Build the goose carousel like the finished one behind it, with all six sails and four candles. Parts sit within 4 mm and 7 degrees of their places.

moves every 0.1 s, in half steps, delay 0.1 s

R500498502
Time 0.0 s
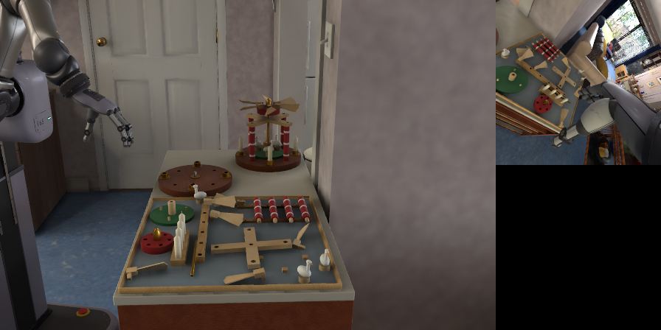C521 R424585512500600500598500481080t513490603i518589604m503590605r489590602e365514572

hold
Ri501500500r500491501
Rm501500500r500464495
Ri502500500m502500500r502447473
Rr502458456
hold
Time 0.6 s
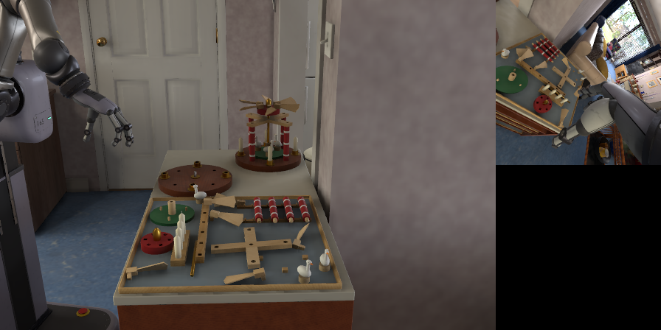C521 R424585512500600500598500481080t513490603i519589604m504590605r489552595e365514572

hold
Rr500499494
Rt500501500i500499500m500499500r500500496
R504508511500498500500t500509501i500488501m500491500
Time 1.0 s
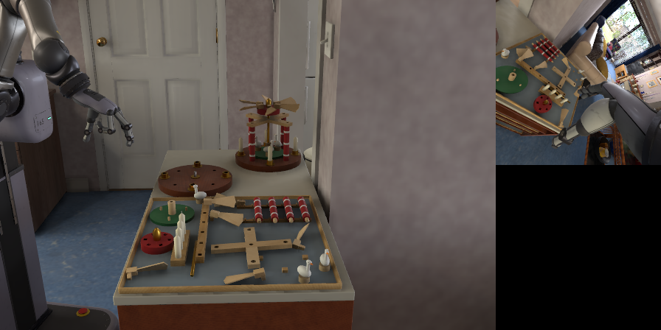C521 R424585512500600500598500481080t513489603i520589604m505590605r491533559e365514572

R513522524500494500500t500512501i500485501m500488500
R527544543500490500500t500514501i500487500m500488500r500500499
R541562561500486500500t500513500i500489500m500488500
R552578575500484500500t500512500i500489500m500488500e524512497
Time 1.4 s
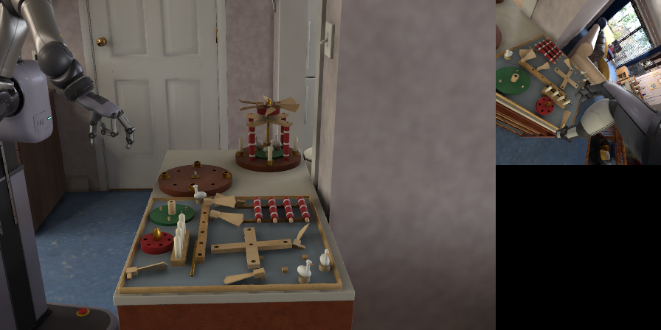C521 R426589515500600500599500484062t513501605i520574605m505578605r491534556e365514572

R556584583500482500500t500506500i500495500m500489500e520508478
R556586585500482500500t500505500i500496500m500495500e522510469
R556586585500480500500t500504500m500496500
R556586585500480500500t500499500i500499500m500499500
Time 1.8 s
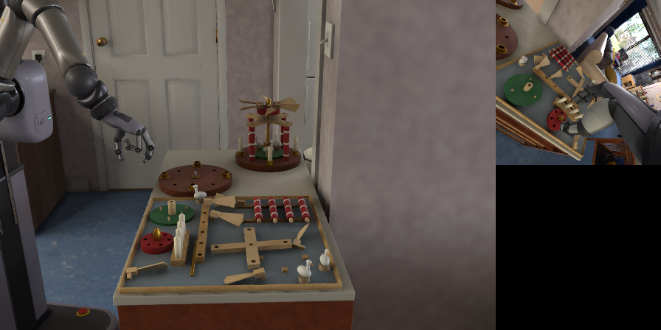C521 R435603528500600500600500494041t513512605i520565605m505565605r491534556e369516570

R556588586500480498500t500508499i500495499m500494499r500500499
R553588581500482498500t500501500i500499500m500499500r501500500e550536465
R550588576500484498500t500509499i500496500m500496499r500500499e553542469
R538582558500488500500t500498500i500502500m500502500r500500501
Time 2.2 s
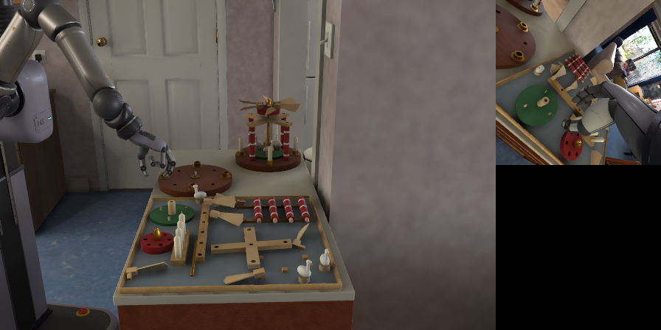C521 R444618542500600500600500506032t513517604i520562605m505561605r492534555e378522567

R524572536500492500500i500502500
R512550518
R504526507
hold
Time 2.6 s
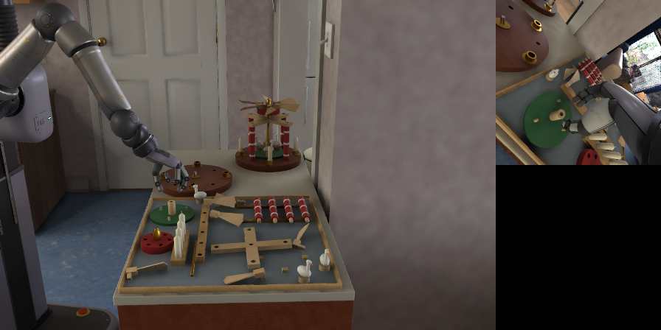C521 R450631550499600500599501511035t513516604i520563605m505563605r492534556e386529565

hold
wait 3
R498498502
R496496503
hold
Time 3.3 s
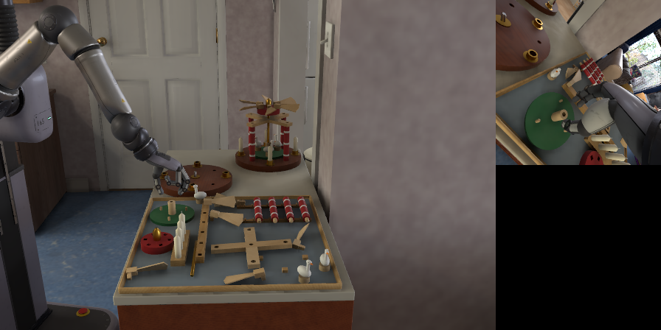C521 R450632550500600500599500511036t513515604i520564605m505563605r492534556e386530565

hold
hold
R500502502
R500516502
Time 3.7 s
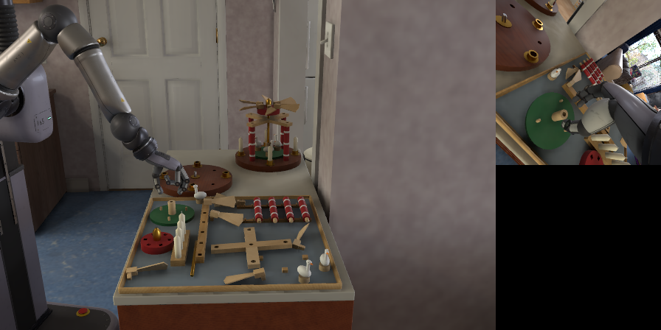C521 R449632550500600500599500511036t513515604i520564605m505563605r492534556e386530565

R498532500e518522496
R498544500e522528489
R498546500
R498532500
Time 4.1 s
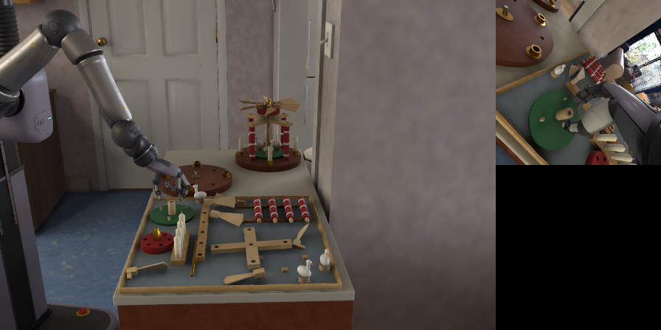C521 R450637550500600500599500511036t513515604i520564605m505563605r492534556e388532565

hold
hold
Rt500504500i500496500m500496500
Rt500505500i500495500
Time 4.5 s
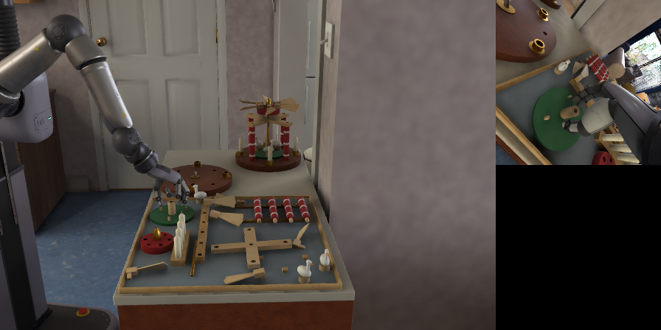C521 R449640550500600500599500511035t513515604i520563605m505563605r492534556e391535565

Rm500496500
Rt500504500i500495500m500496500
Rt500503500i500495500m500496500
Rt500503500i500495500m500496500
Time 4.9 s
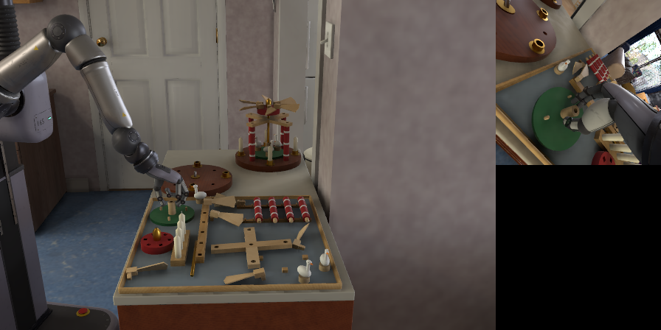C521 R449640550500600500599500511024t513520604i520557605m505558605r492534556e391535565

Rt500504500i500495500m500496500
Rt500504500i500495500m500496500
Rt500504500i500495500m500496500
Rt500504500i500495500m500496500
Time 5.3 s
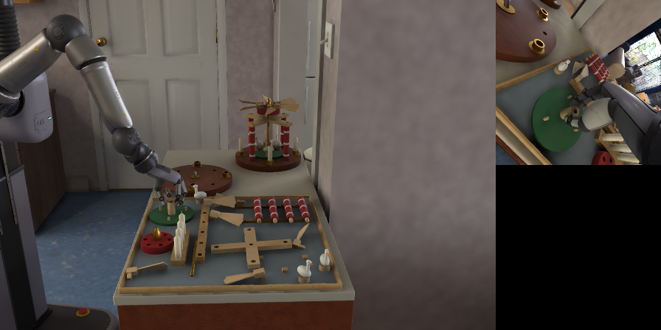C521 R449640550500600500599500511015t513524604i520551605m505553605r492534556e391535565

Rt500501500i500499500m501500500
Rt500507498i499497499m500498499r500500499
Rt501514495i499494497m500494497r500500497
Rt502518493i498492496m499492496
Rt502516494m499491496r500500497
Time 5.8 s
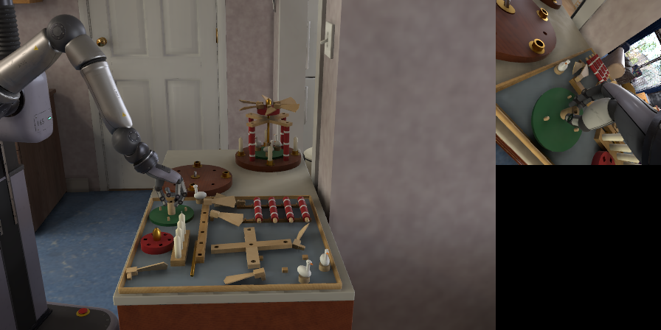C521 R449640550500600500599500511011t513527604i520549605m505552605r492534554e391535565

Rt501516494i498492497m499490496r500500498
Rt500515495i499494499m500490496r500500498
R498500502r500500498
hold
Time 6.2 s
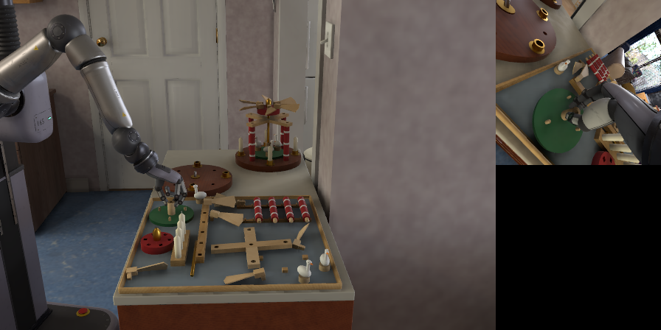C521 R449640550500600500599500511008t514528603i519546604m504552605r492534551e391535565

Rr500500498
hold
Rt499515495r500501498
hold
hold
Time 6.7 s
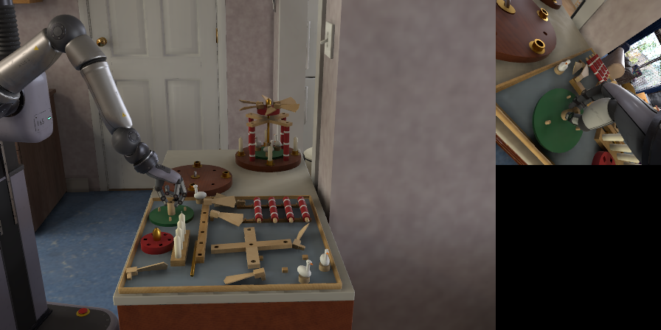C521 R449641550500600500599500511008t514528604i519546605m505552605r492534549e391535565

R500482500
R500462500i499496498r500501499
R500438500
R498424502
